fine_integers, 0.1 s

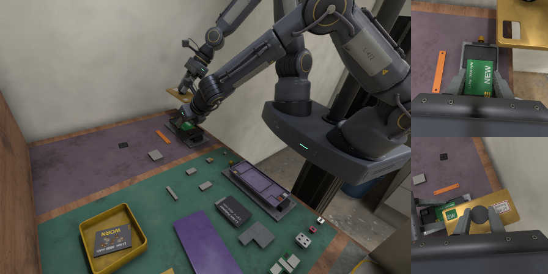R 489 -329 141, 56 0 -83, 0 -100 0, 32. L 510 -217 45, 15 -58 -80, -97 -25 0, 52. Base. Camera 736 410 423, -38 -75 -55, -91 40 9
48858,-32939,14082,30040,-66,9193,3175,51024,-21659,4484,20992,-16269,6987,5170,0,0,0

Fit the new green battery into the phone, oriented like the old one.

48906,-32976,14052,30047,-56,9187,0,51043,-21640,3613,21064,-16334,6925,4569,11,-12,-2
